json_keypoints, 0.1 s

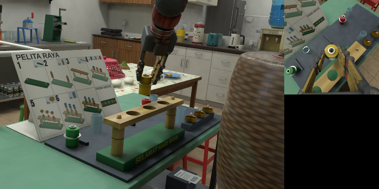R 518 -54 233, 46 -33 -82, -59 -81 0, 38. Camera -76 680 410, 62 -75 -25, -75 -65 9
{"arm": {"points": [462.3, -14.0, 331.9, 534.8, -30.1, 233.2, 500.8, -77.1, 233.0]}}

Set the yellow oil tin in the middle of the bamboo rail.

{"arm": {"points": [425.5, 10.4, 347.7, 495.0, -6.8, 248.3, 467.6, -46.9, 248.0]}}
